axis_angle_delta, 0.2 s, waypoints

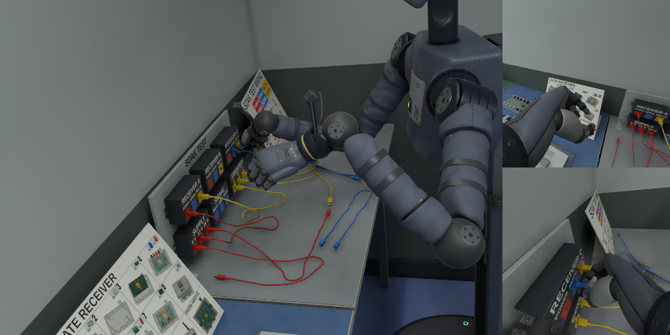R 619 -367 178, 64 -20 -74, -32 -95 -2, 0, tips 17 36 124, 16 58 125, 7 45 62, -10 43 56, -22 42 51. L 533 276 384, 41 -52 -75, -89 -40 -21, 11, tips 15 -29 124, 15 -65 126, 6 -44 74, -10 -40 66, -21 -39 60. Base. Camera 474 1422 953, 6 -90 -43, -99 1 -15

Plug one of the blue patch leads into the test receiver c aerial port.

right position: 0.1 0.0 0.0; rotation: 0.98 0.20 -0.10 0.1; gripper: 0.2; thumb: 0.0 -0.2 0.0; index: 0.0 0.2 0.0; middle: 0.0 0.0 0.1; ring: 0.0 0.0 0.0; little: 0.0 0.0 0.0
left position: 0.1 0.0 0.0; gripper: 1.0; thumb: 0.0 0.0 0.0; index: 0.0 0.0 0.0; middle: 0.0 0.0 0.0; ring: 0.0 0.0 0.0; little: 0.0 0.0 0.0
base: 0.0 0.0 0.0
